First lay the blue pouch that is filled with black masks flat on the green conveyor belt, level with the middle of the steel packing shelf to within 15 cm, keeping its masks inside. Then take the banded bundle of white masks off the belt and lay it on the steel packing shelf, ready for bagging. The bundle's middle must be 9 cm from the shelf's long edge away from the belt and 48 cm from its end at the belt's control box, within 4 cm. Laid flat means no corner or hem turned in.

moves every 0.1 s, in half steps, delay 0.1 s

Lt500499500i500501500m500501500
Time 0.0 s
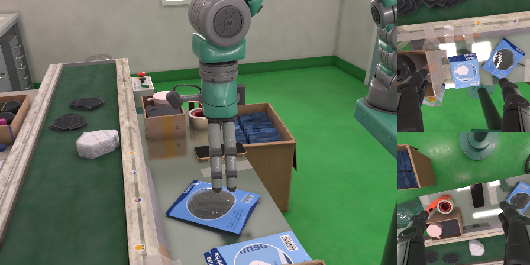C527 R523580545500600500506500400126t500425646i512574647m488574647e583489544 L504588394500600500494500600126t500575645i512426647m488426647e564507411

L503504506500502504500t500494500i500506500m500506500
L508514517499506508500t500488500i500512500m500512500
L513528530500510514500t500488500i500512500m500512500
L519542543502514520500t500490500i500511500m500511500
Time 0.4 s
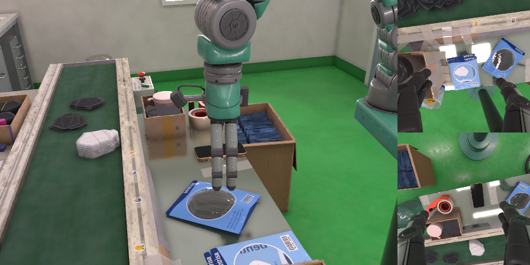C527 R523580545500600500506500400126t500425646i512574647m488574647e583489544 L505590396496600500497500600115t500567646i512435647m488435647e566506413

L524546551501518524500t500493500i500511500m500511500
L525552557499520526500t500495500i500511500m500511500
L525552557499520528500t500495500i500511500m500511500
L527556560501520528500t500494500i500511500m500511500
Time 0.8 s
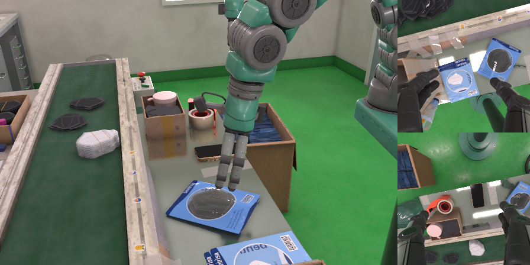C527 R523580545500600500506500400126t500425646i512574647m488574647e583489544 L509601407479598501510501599093t500558646i512448647m488448647e577502418

L527554560500520530500t500493500i500511500m500511500
L527558560500522530500t500492500i500511500m500511500
L527556560500522530500t500491500i500512500m500512500
L527556562501522528500t500491500i500512500m500512500
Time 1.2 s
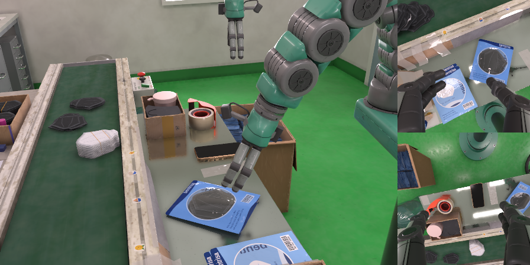C527 R523580545500600500506500400126t500425646i512574647m488574647e583489544 L514612420458591506525505597073t500550646i512460647m488460647e588504419

L527560562501520528500t500491500i500512500m500512500
L527564562501520528500t500491500i500505500m500505500
L525564557501518522500t500490500i500506500m500506500
L522564549502512514500t500488500
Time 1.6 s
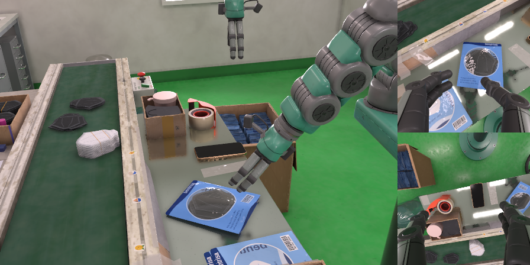C527 R523580545500600500506500400126t500425646i512574647m488574647e583489544 L520625433442581513537512592051t500539646i512471647m488471647e592514416

L514556536t500495500i500502500m500502500
L511546527t500492498i500508498m500508498
L506528515t500497500i500501500m500501500
Lt500495499i500503499m500503499
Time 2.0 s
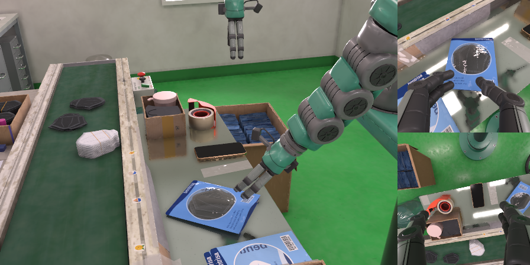C527 R523580545500600500506500400126t500425646i512574647m488574647e583489544 L523636441440578515540513591036t500530645i512476646m488476646e588524416

Lt500488497i500507498m500507498
Lt500498500i500498500m500498500
Li500497501m500497501
L500508502
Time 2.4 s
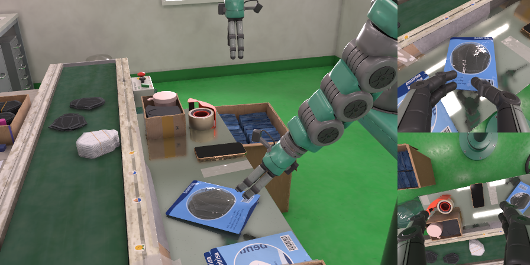C527 R523580545500600500506500400126t500425646i512574647m488574647e583489544 L523636441440578515540513591026t500523644i512479645m488479645e587525416

L500524504
L500542504
L500556504
L502558504e466548502
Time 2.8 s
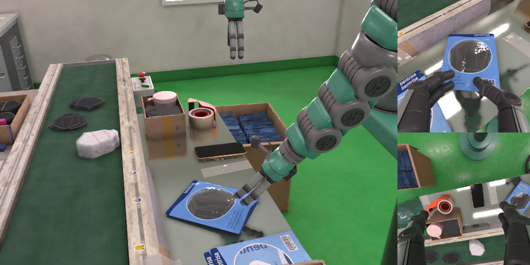C527 R523580545500600500506500400126t500425646i512574647m488574647e583489544 L522643442440578516540513591033t500526645i512475647m488475647e584528415

L500548502
L502538500
L502532500
L500522500
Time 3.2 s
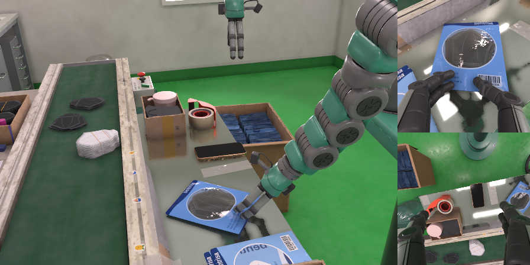C527 R523580545500600500506500400126t500425646i512574647m488574647e583489544 L523652442440578516540513591033t500526645i512475647m488475647e578537415

hold
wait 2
Lt500498500i500503500m500503500
Lt500495500i500505500m500505500
Li500505500
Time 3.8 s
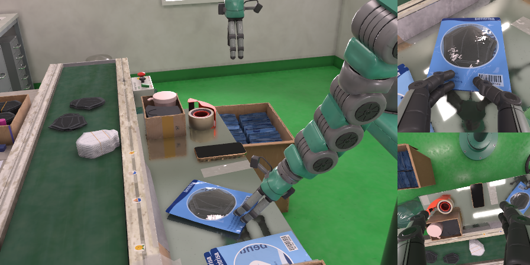C527 R523580545500600500506500400126t500425646i512574647m488574647e583489544 L523654442439578515540513591032t500525645i512476647m488476647e576540415

Lt500495500i500505500m500505500
Lt500495500i500505500m500505500
Lt500495500i500505500m500505500
Lt500495500i500505500m500506500
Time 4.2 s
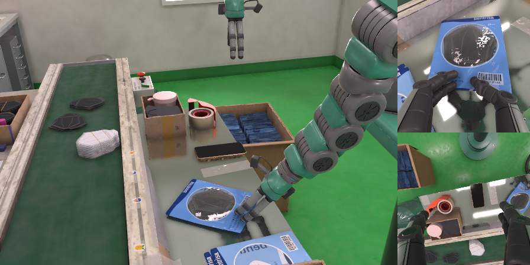C527 R523580545500600500506500400126t500425646i512574647m488574647e583489544 L523654442439578515540513591021t500520646i512482647m488480647e577540415

Lt500495500i500505500m500506500
Lt500495500i500505500m500507499
Lt500495500i500505500m500507499
Lt500494500i500505500m500507499
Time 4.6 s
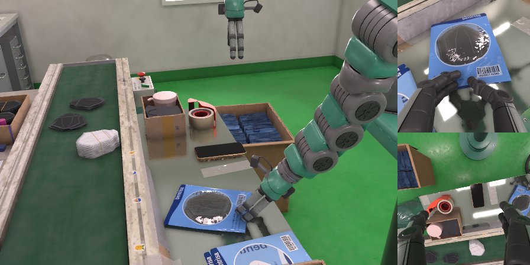C527 R523580545500600500506500400126t500425646i512574647m488574647e583489544 L522654442439578515540513591012t500514646i512488647m488483647e577540415

Lt500494500i500505500m500507499
Lt500494500i500506500
Lt500494500i500506500m500506500
Lt500494500i500506500m500506500
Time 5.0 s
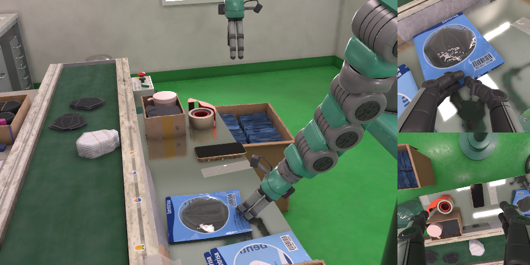C527 R523580545500600500506500400126t500425646i512574647m488574647e583489544 L522654442439578515540513591001t500508646i512494647m488487647e577540415

Lt500494499i500506499m500507499
Li500504499m500508499
Lm500509499
hold
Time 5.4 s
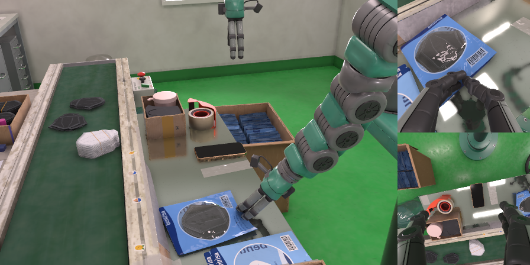C527 R523580545500600500506500400126t500425646i512574647m488574647e583489544 L522654442439578515540513591000t500505647i512497647m488489648e577539415

Lm500509498
Lm500510498
Lt500494497i500505498m500508497
Lt500489495i500509496m500512495
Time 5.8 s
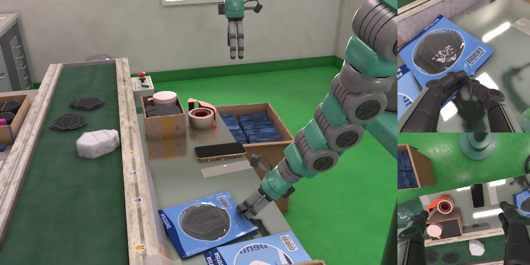C527 R523580545500600500506500400126t500425646i512574647m488574647e583489544 L522653442439578515540513591000t500505647i512497647m488490649e577539415

Lt500484492i500513494m500515493
Lt500484492m500515493
hold
hold
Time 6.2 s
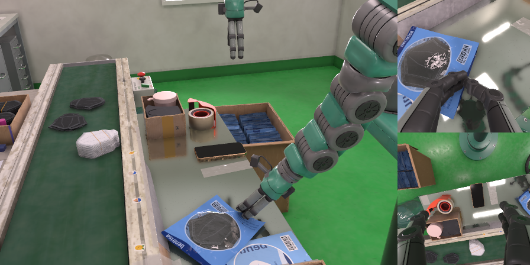C527 R523580545500600500506500400126t500425646i512574647m488574647e583489544 L522654442439578515540513591000t500503646i512498647m488492648e577539415

hold
L500496502499500494500
L498482502495500489500
L494464501492500483500t500488493i500510495m500513494
L494452503489500476500t500492496i500507497m500509496
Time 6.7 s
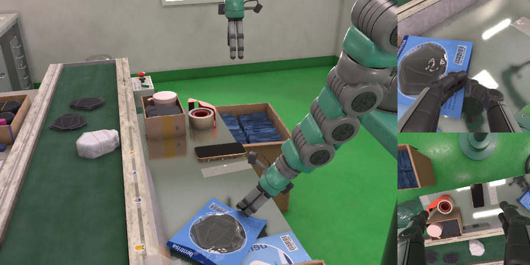C527 R523580545500600500506500400126t500425646i512574647m488574647e583489544 L522651442443581513541513590000t500503646i512498647m488492648e577536418

L494438503485498470500i500506497
L491426505485500470500t500491495i500507496m500509496
L485412506487500474500t500489495i500509496m500510496
L483406504488500478500t500488494i500510495m500512495
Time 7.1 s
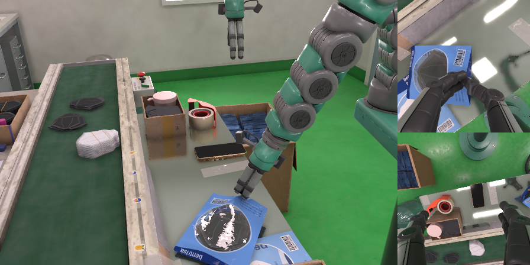C527 R523580545500600500506500400126t500425646i512574647m488574647e583489544 L521638442460592505543514589000t500503646i512498647m488493647e579520435

L485412504492500483500t500487493i500511495
L486422502495500487500t500485492i500512494m500514494
L488442501497500492500
L492460501497500496500m500513494
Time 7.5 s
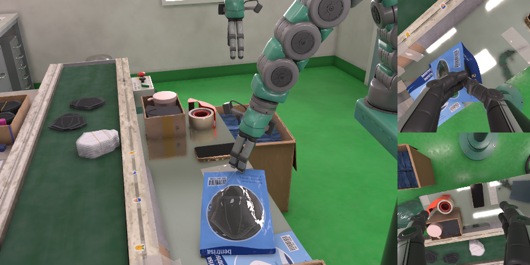C527 R523580545500600500506500400126t500425646i512574647m488574647e583489544 L518620443470595501544513589000t500503645i512498647m488493647e582508444

L498480502t500488494i500510496m500511495
Lt500492496i500506497m500508496
Lt500493497m500507497
Li500506497
L498496500
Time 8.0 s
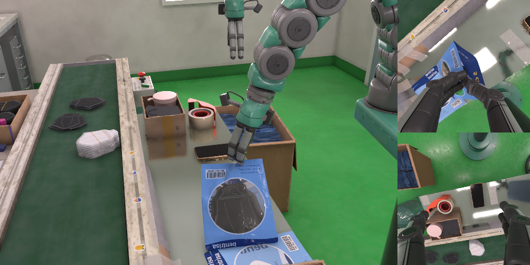C527 R523580545500600500506500400126t500425646i512574647m488574647e583489544 L518616443472596499545514588000t500503646i512498647m488493648e583506445

L496480500498506500500
L494462499494512499500
L490448501490518499500
L490446501488524501500
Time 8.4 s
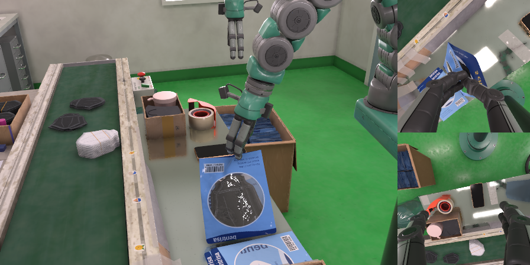C527 R523580545500600500506500400126t500425646i512574647m488574647e583489544 L517611443471596498550516585000t500503646i512498647m488493648e584504446

L488458503488530503500
L487472505489534505500
L485482504489536505500
L485488504489536507500
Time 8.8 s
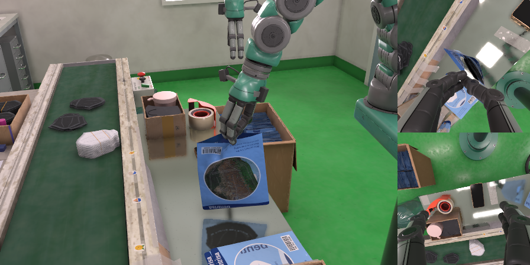C527 R523580545500600500506500400126t500425646i512574647m488574647e583489544 L514602444468595497567525570000t500504646i512498647m488493648e587499446

L483490506489536507500
L483492506491536507500
L483494504491538507500
L485496504491538509500
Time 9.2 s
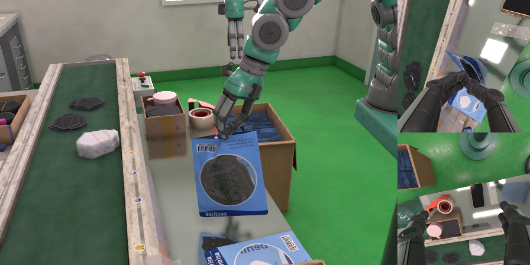C527 R523580545500600500506500400126t500425646i512574647m488574647e583489544 L510600445464593499582532548000t500504646i512498647m488493648e587499443

L485496504491536509500
L485496504491536507500
L485496504491536507500
L485496506491536507500
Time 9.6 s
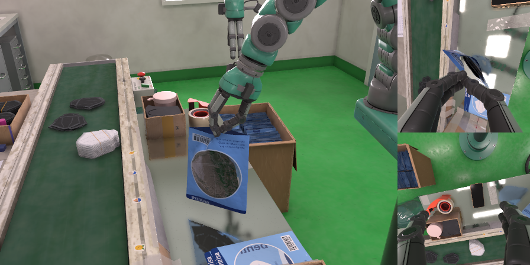C527 R523580545500600500506500400126t500425646i512574647m488574647e583489544 L507599446459591503589540522000t500504646i512498647m488493648e587499438

L483494506491536507500
L483494504491536507500
L483496504491536509500
L483496506493536509500
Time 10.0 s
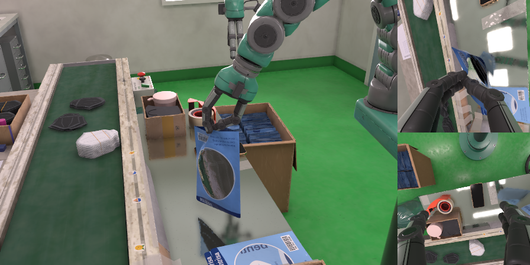C527 R523580545500600500506500400126t500425646i512574647m488574647e583489544 L504598447456589509589545495000t500504646i512498647m488493648e586501432

L483496504491536507500
L485496504491536507500
L485496504491534507500
L487496505493530507500
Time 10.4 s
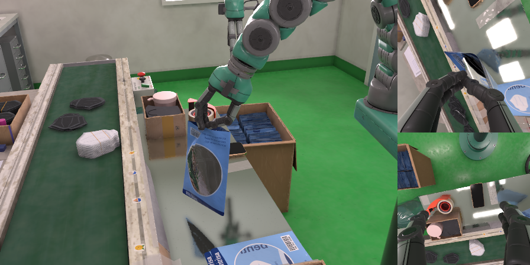C527 R523580545500600500506500400126t500425646i512574647m488574647e583489544 L500597448454587515582548469000t500504646i512498647m488493648e585504426

L492498503495522505500
L496500502496514503500
L498500502498508500500
hold
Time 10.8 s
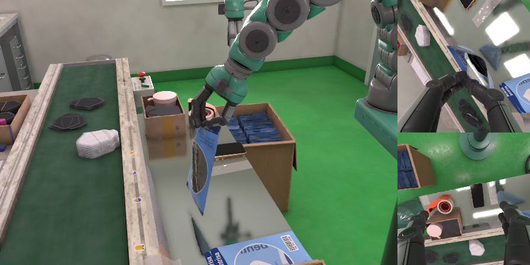C527 R523580545500600500506500400126t500425646i512574647m488574647e583489544 L498597449454587518575549456000t500504646i512498647m488493648e584506421

L500500500500500500500
hold
hold
hold
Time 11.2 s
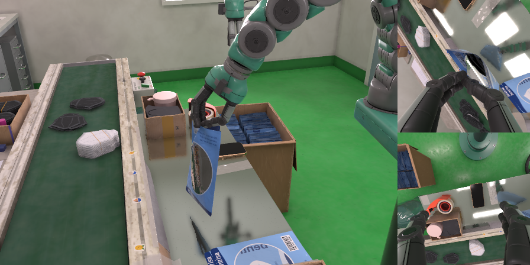C527 R523580545500600500506500400126t500425646i512574647m488574647e583489544 L498597449454587519574549455000t500504646i512498647m488493648e584506421

hold
hold
hold
hold
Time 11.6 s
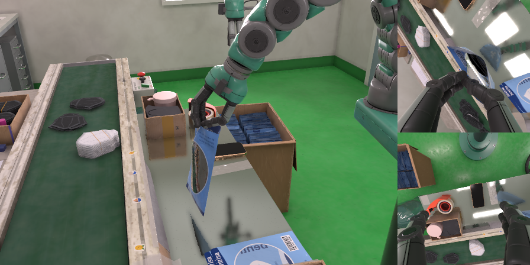C527 R523580545500600500506500400126t500425646i512574647m488574647e583489544 L498597449454587519575549455000t500504646i512498647m488493648e584506421

hold
hold
hold
hold
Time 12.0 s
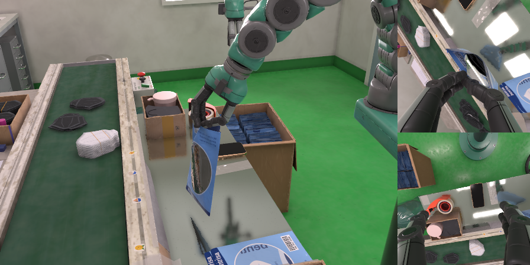C527 R523580545500600500506500400126t500425646i512574647m488574647e583489544 L498597449454587519575549455000t500504646i512498647m488493648e584506421

hold
hold
hold
hold
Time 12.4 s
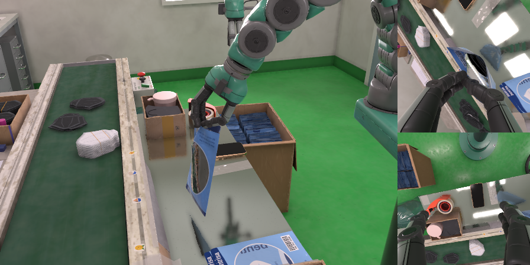C527 R523580545500600500506500400126t500425646i512574647m488574647e583489544 L498597449454587519575549455000t500504646i512498647m488493648e584506421

hold
hold
hold
hold
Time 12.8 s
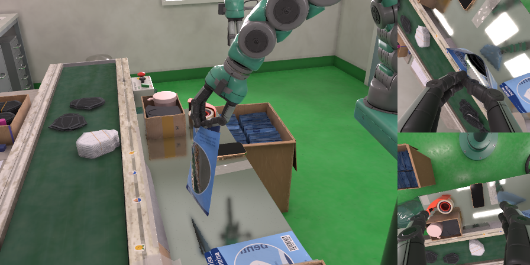C527 R523580545500600500506500400126t500425646i512574647m488574647e583489544 L498597449454587519575549455000t500504646i512498647m488493648e584506421

hold
hold
hold
hold
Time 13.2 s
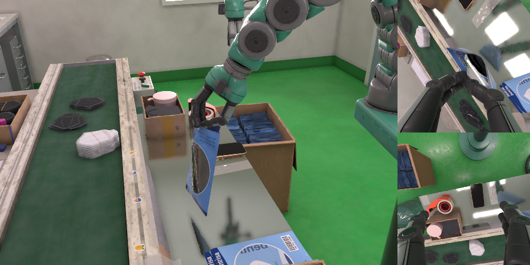C527 R523580545500600500506500400126t500425646i512574647m488574647e583489544 L498597449454587519575549455000t500504646i512498647m488493648e584506421

hold
L483496508500504504500
L464494516501506508500
L443492525500508514500
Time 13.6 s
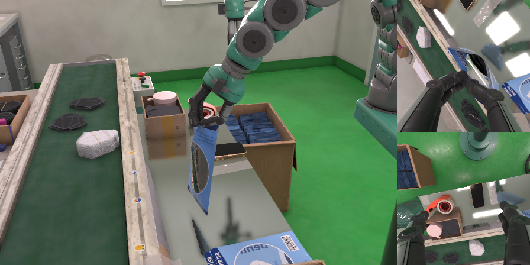C527 R523580545500600500506500400126t500425646i512574647m488574647e583489544 L496596450453586520573551454000t500504646i512498647m488493648e583507422

L429488534502512520500
L421488539501514522500t500491496i500507497m500509496
L415488540501514524500t500490495i500508496m500510496
L409488539501512524500t500488494i500509495m500511495
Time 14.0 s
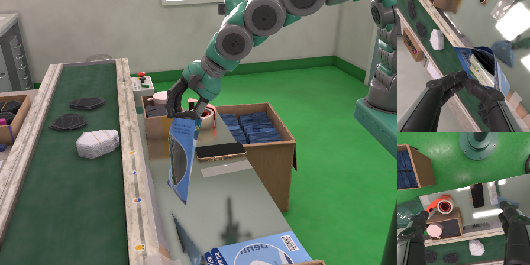C527 R523580545500600500506500400126t500425646i512574647m488574647e583489544 L480594457444579525562560449000t500503646i512498647m488493648e576512424

L411490538501512524500t500487493i500510495
L408490527501510524500t500486493i500511495m500513494
L409496519499508522500
L410502507500506520500t500486493
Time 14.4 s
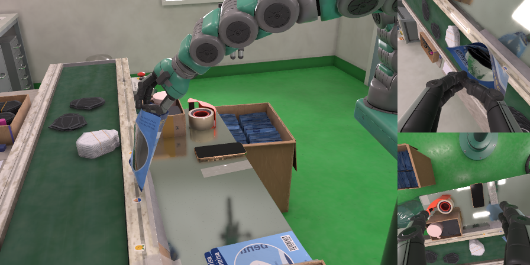C527 R523580545500600500506500400126t500425646i512574647m488574647e583489544 L461592464435570531547568444000t500502645i512498647m488494647e566522429

L412504498498504518500i500512494
L411506487496500518500e446550544
L411508485496498516500e440538527
L412510481498498516500e436540514
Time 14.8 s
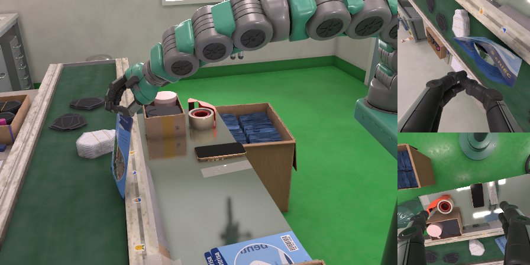C527 R523580545500600500506500400126t500425646i512574647m488574647e583489544 L442592463428562531537572442000t500501645i512498647m488498646e556534439

R500500500 L414510482498500516500e437546509
L416512480498500516500e439552503
R500500500 L422520483498500514500t500504501i500498500m500498501e441560501
L435526486499498512500e451566502
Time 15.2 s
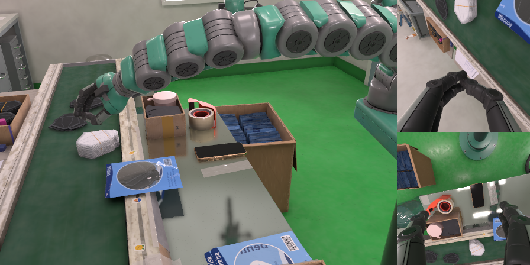C527 R523580545500600500506500400126t500425646i512574647m488574647e583489544 L424595459423556530530574441000t500501645i512498647m488498646e542544442

L451534490499498510500e465568504
L464536494499500508500
L475528493
L486522496500500504500t500501500
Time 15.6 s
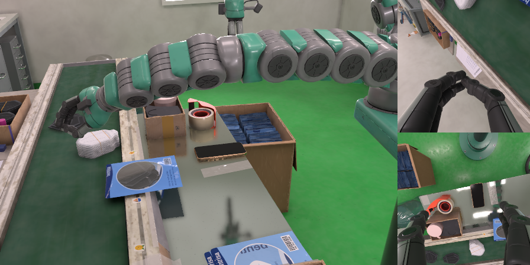C527 R523580545500600500506500400126t500425646i512574647m488574647e583489544 L415601457420552530526575440000t500504645i512496647m488497647e534558443

R500500500
hold
Lt500501500m500499500
hold
hold
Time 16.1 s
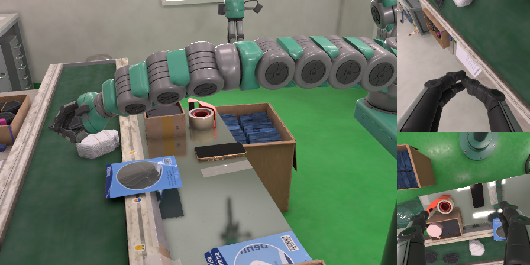C527 R523580545500600500506500400126t500425646i512574647m488574647e583489544 L414603457419551530525575439000t500504645i512496646m488497646e533561443

Li500501499
Lm500499500
hold
Lt500500499
hold
Li500501500
Lt500499500m500500499
L506500501502498500500t500501500i500499500m500498500
L520504504504492498500t500515503i500486502m500485503
L537506510508486499500t500529503i500473502m500467503
L554514521510482497500t500538501i500462500m500464501e549446510
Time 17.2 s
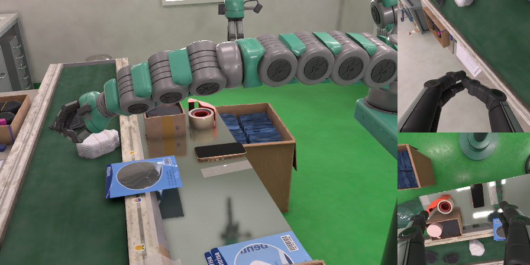C527 R523580545500600500506500400126t500425646i512574647m488574647e583489544 L415603457418550528527576441000t500506645i512494647m488494646e534558444

L564514524512480497500t500529499i500471499m500471499
L569518526512476497500i500482498
L574518523512474497500m500493499
L577516527514474498500
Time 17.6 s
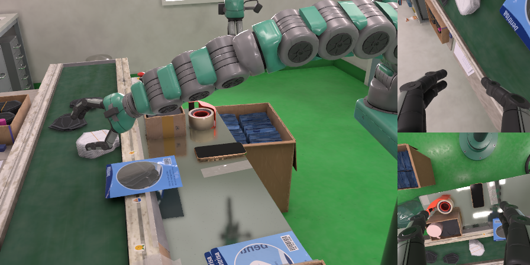C527 R523580545500600500506500400126t500425646i512574647m488574647e583489544 L428606461415548520535581453066t500543646i512460647m488459647e545548444

R500500500 L583516526516470498500t500500499
L591520529516468498500t500499500
L593520529516468498500
L591520527518466498500
